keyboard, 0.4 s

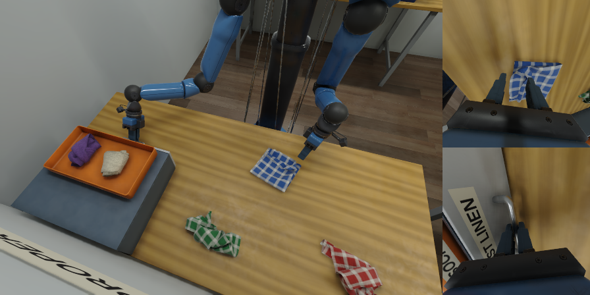R -443 831 575, -18 82 -54, 26 58 77, 13. L 321 803 475, -24 96 -15, -62 -27 -74, 43. Base. Camera 885, -3 84 54, 100 4 0

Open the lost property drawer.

R> d2 w5 x13
